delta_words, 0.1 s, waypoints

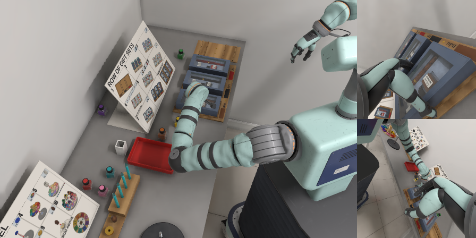R 445 814 901, 0 100 0, -96 0 -27, 23, tips 12 15 105, 13 64 106, 5 36 62. L 88 1103 949, -10 99 9, -26 6 -96, 81, tips 12 19 99, 18 -97 100, 3 -97 101. Base. Camera 1142, 0 79 61, 100 0 0

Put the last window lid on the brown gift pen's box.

R right 0 tipaway 0t502498500i501500500m500500498 L right 1 up 1 tipaway 0t501500500i500498498m500499500 B499500500
